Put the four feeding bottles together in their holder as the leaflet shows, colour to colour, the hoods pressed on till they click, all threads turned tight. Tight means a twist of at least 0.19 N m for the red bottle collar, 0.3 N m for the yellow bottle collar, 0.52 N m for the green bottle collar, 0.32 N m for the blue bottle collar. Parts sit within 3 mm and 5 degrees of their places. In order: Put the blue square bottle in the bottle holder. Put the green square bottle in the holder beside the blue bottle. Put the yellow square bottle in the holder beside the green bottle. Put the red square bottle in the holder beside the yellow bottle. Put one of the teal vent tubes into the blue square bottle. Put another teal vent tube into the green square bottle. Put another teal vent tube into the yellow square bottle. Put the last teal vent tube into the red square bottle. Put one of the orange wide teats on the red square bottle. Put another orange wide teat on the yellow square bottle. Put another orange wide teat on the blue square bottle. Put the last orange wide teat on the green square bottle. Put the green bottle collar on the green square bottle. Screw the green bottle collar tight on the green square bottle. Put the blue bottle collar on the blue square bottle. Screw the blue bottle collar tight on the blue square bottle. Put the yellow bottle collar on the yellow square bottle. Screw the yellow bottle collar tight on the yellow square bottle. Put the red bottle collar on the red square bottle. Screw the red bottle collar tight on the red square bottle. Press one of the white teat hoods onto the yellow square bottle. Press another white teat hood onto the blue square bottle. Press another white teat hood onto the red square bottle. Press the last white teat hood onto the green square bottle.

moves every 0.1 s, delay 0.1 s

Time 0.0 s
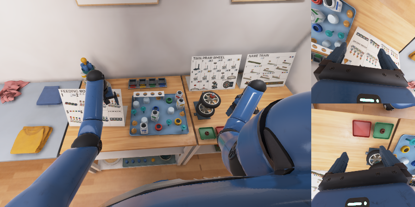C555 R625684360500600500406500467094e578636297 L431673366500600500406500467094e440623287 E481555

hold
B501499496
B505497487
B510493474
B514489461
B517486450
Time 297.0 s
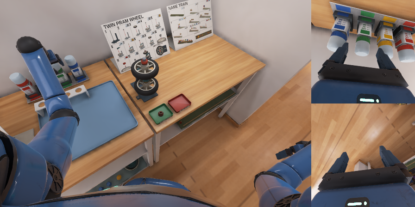C555 R671684291500600500401500512094e601636255 L363624397469582548416500446085e415617309 E507555

L507492489
L507492489
L507492489
L505494492
L503496495
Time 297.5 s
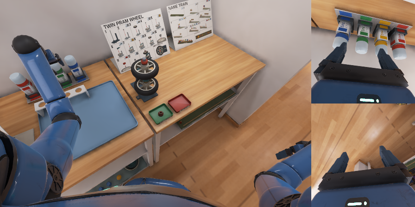C555 R671684291500600500401500512094e601636255 L367619390469582548416500446094e416620307 E507555

hold
hold
L500500500
hold
hold
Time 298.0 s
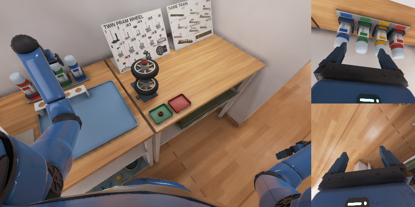C555 R671684291500600500401500512094e601636255 L368618389469582548416500446094e416620306 E507555

hold
hold
hold
hold
hold
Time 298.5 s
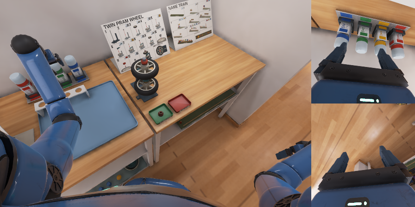C555 R671684291500600500401500512094e601636255 L368618389469582548416500446094e416620307 E507555

done
